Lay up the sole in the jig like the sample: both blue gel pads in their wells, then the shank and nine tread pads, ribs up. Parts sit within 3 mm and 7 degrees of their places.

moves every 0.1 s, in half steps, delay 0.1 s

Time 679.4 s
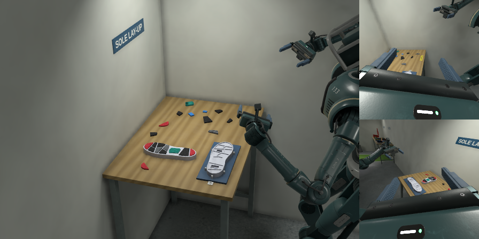C529 R622682734420507441443461572110e734649755 L569704641514507599594531484110e613745558

hold
B502501505
B507504517
B515508535
B521512551
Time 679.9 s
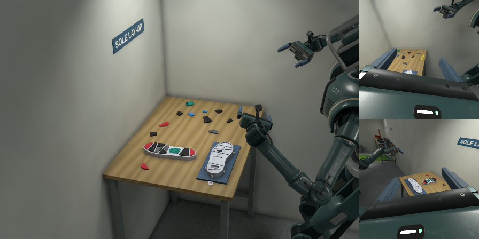C529 R618682732422507438441461571110e731649755 L567703637511507599594531487110e614745557

B526515562
B528517567
B529517569
B527516565
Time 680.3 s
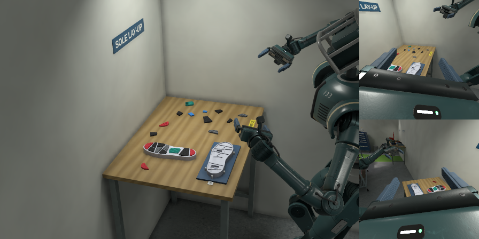C529 R592682715434507425429461559110e702649759 L560704613493507599595531504110e620745543

B523514557
B518511543
B511506527
B504501512
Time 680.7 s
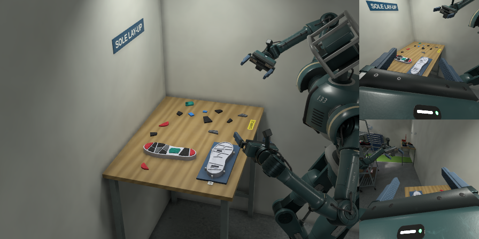C529 R573682697447507416421461547110e672649757 L557704591478507597593531519110e628745531

B501495510
B504488519
B508481533
B511476545
